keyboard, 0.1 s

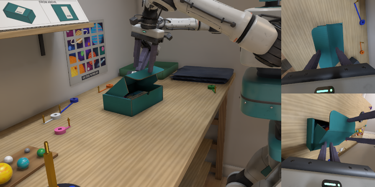R -15 271 1200, -37 76 -53, -45 -65 -62, 13. L 2 233 1094, -16 98 13, -79 -20 58, 65. Base. Camera 1216, -1 31 95, 100 4 0

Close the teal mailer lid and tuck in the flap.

L> d1 f3 z5
